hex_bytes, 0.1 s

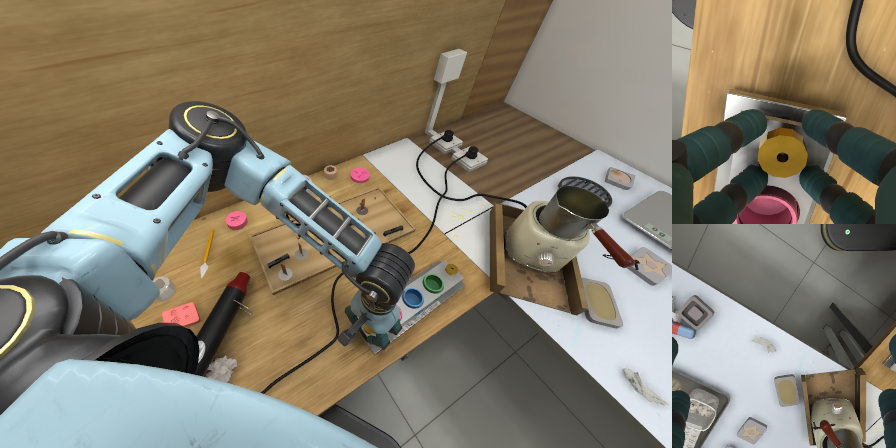R 465 157 -57, 0 100 0, -90 0 44, 112, tips 19 -66 131, 19 66 131, -19 66 131, -19 -66 131. L 70 578 191, 0 100 0, -71 0 70, 18, tips 19 17 131, 19 -17 131, -19 -17 131, -19 17 131. Base. Head 26 51. Camera 627, 0 78 62, 100 0 0

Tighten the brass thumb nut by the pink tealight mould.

800800800800800800000800800800800800800800800800800800800800800800800800800EA4800800800800800800800800800800800800800800800800800
